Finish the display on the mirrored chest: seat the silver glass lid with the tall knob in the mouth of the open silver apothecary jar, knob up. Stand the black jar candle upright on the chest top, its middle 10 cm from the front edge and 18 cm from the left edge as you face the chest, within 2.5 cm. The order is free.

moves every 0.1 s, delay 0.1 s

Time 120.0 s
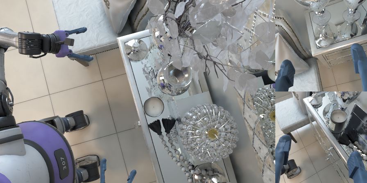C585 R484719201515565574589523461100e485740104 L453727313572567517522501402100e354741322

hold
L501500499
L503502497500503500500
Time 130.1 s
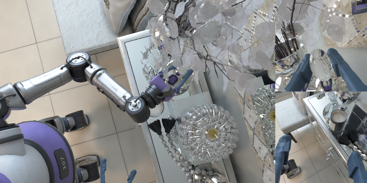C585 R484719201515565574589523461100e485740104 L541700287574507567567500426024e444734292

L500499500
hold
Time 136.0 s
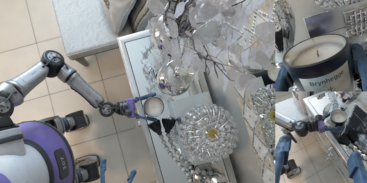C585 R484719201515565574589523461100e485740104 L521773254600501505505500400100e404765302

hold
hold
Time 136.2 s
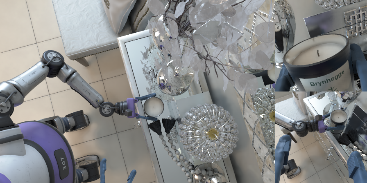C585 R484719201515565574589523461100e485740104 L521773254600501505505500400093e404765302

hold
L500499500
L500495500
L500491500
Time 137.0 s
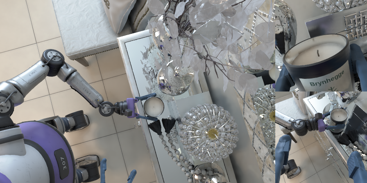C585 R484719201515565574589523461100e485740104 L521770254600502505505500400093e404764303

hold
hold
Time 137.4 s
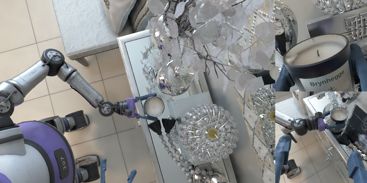C585 R484719201515565574589523461100e485740104 L520769255600502506506500400093e404764304

L482496526500494499500
L479496534500492499500
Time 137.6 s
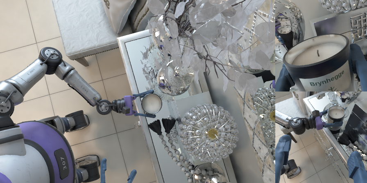C585 R484719201515565574589523461100e485740104 L516769261599502510510500401093e400763306

L480496540500491500500e479489518
L484496544500490500500e482487517
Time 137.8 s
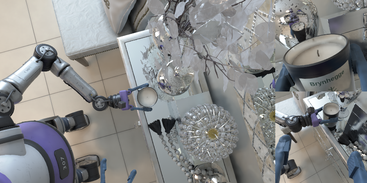C585 R484719201515565574589523461100e485740104 L512768270599502517517500401093e395761310

L491498547500490500500
L497499549500490499500
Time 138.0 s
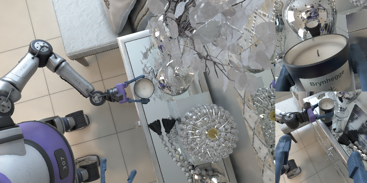C585 R484719201515565574589523461100e485740104 L510768280597502524524500403093e391758313

L502499549500490499500
L505500545500491500500
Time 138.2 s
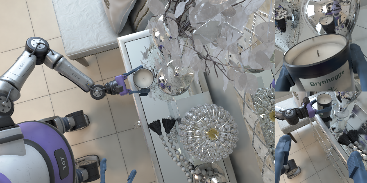C585 R484719201515565574589523461100e485740104 L510768291595501531531500405093e390756315

L505501536500493500500
L504501528500494500500
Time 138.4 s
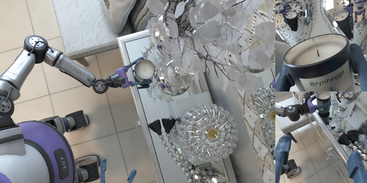C585 R484719201515565574589523461100e485740104 L511769300593501537537500407093e390755316

L502504516
L501506508500498500500
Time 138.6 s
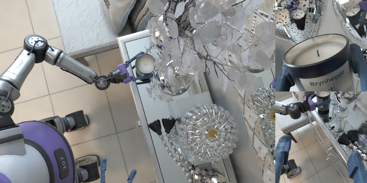C585 R484719201515566574589523461100e485740104 L512770304592502539539500408093e390755316

L500507502
L500506501
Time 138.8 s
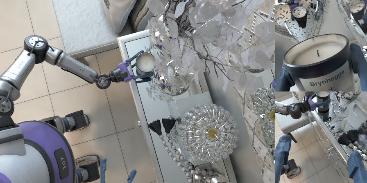C585 R484719201515565574589523461100e485740104 L512772305592501540540500408093e390756315

L500503500
L499500499
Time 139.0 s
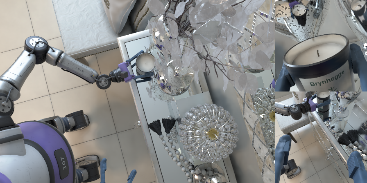C585 R484719201515566574589523461100e485740104 L512773305592502540540500408093e390757315

hold
hold
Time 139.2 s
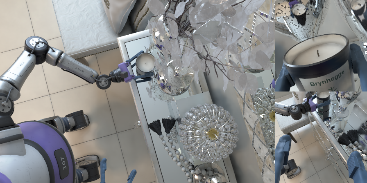C585 R484719201515565574589523461100e485740104 L512773305592502540540500408093e390757315

hold
hold
L500500500500500500510
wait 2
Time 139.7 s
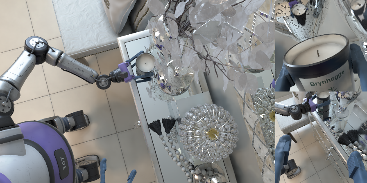C585 R484719201515565574589523461100e485740104 L512773305592501540540500408094e390757315

hold
hold
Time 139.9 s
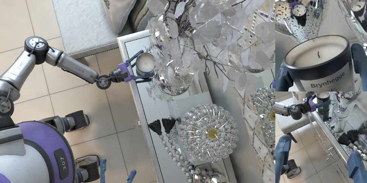C585 R484719201515565574589523461100e485740104 L512773305592501540540500408100e390757315

hold
hold
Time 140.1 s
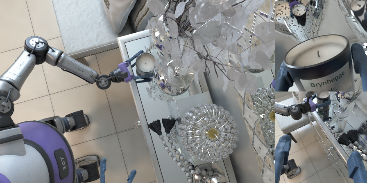C585 R484719201515565574589523461100e485740104 L512773305592501540540500408100e390757315

L499500500
L495500498
L489500495
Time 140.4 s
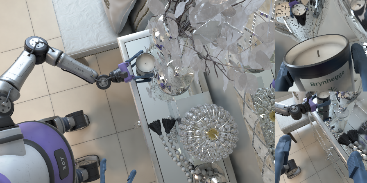C585 R484719201515565574589523461100e485740104 L512773305592502540540500408100e389757315

L481500492
L473500488
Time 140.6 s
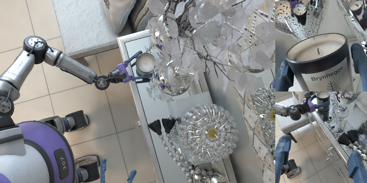C585 R484719201515565574589523461100e485740104 L509773303592502540540500408100e386756316

L467498485500500501500
L463494484499500502500e479489510
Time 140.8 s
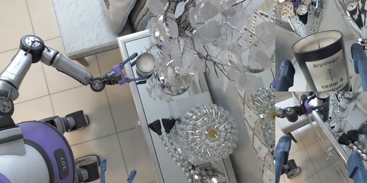C585 R484719201515565574589523461100e485740104 L502773300592502540540500408100e382755317

L464491484498500503500e481486510
L469489486498500504500e484486509
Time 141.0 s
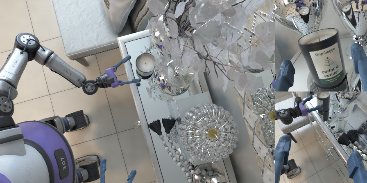C585 R484719201515565574589523461100e485740104 L493772297592504540540500408100e377752319

L476489489499500504500
L483493492499500503500
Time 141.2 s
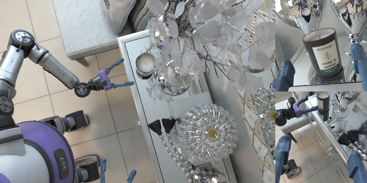C585 R484719201515565574589523461100e485740104 L487769294591508540540500408100e374749321

L491496496499500502500
L496498499
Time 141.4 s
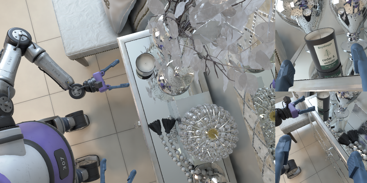C585 R484719201515565574589523461100e485740104 L484768292591510540540500408100e373748322

hold
hold
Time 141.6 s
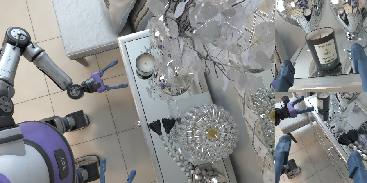C585 R484719201515565574589523461100e485740104 L483767292591511540540500408100e373748322

hold
hold
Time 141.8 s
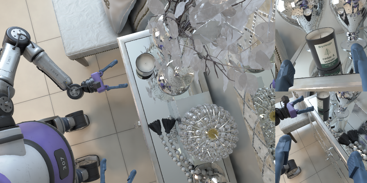C585 R484719201515565574589523461100e485740104 L483767292591511540540500408100e373748322

hold
hold
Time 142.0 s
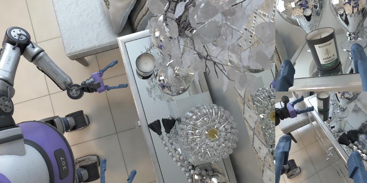C585 R484719201515565574589523461100e485740104 L483767292591511540540500408100e373748322

hold
hold
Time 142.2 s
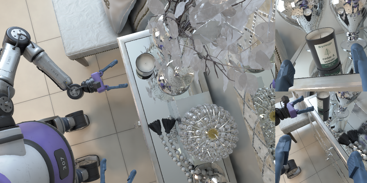C585 R484719201515565574589523461100e485740104 L483767292591511540540500408100e373748322

hold
hold
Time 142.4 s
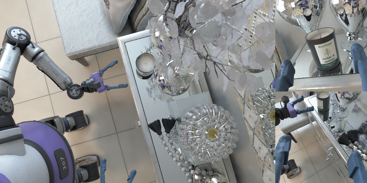C585 R484719201515565574589523461100e485740104 L483767292591511540540500408100e373748322

done
